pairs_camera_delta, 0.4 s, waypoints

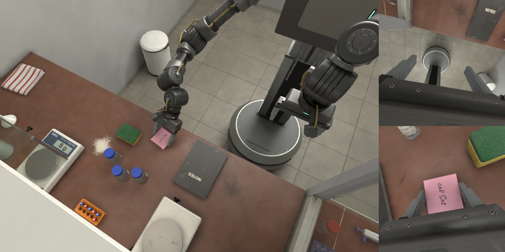R -119 51 1020, -33 77 55, -78 -55 30, 76. L 299 -4 669, 4 43 90, -87 -43 25, 110. Camera 952, -4 -43 -90

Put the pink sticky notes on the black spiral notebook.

R: position x=+0 y=-4 z=-8 rotation rx=-0.1 ry=+0.0 rz=+0.1 grip=-8 | L: position x=+0 y=+0 z=+0
